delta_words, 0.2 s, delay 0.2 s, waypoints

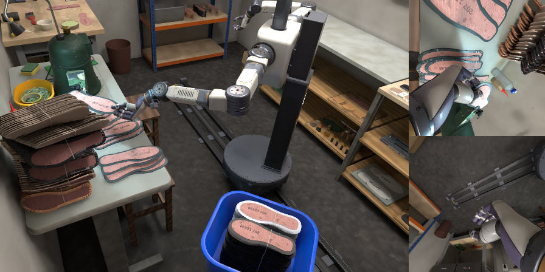R 272 822 2203, -73 30 61, 24 95 -19, 21, tips 15 29 124, 21 65 126, 5 65 126, -12 65 121, -28 68 109. L -334 798 1076, -99 -12 -2, 12 -98 16, 0, tips 14 -38 124, 21 -55 125, 4 -51 124, -13 -48 121, -27 -50 109. Base. Camera 1706, 4 65 76, 100 -6 0

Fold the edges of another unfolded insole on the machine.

R away 1 close 1t500499499i500500500m500500500r500500500l500499500 L left 11 near 19 cw 7 open 1t503486496i500505498m501505497r501501499l500500500 B500500500
